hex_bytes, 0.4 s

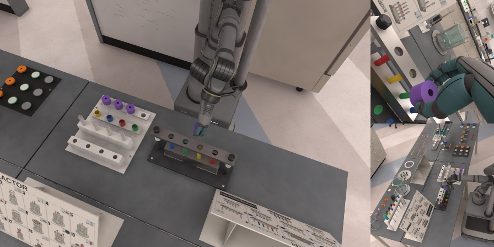R 64 776 434, -21 98 5, -28 -1 -96, 32, tips 13 15 104, 20 60 105, 5 59 106. Base. Camera 990, 2 86 50, 100 -2 0

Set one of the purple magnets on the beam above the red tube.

AC89EA7E77DB77B6AFC95800800800800800800800800800800800800
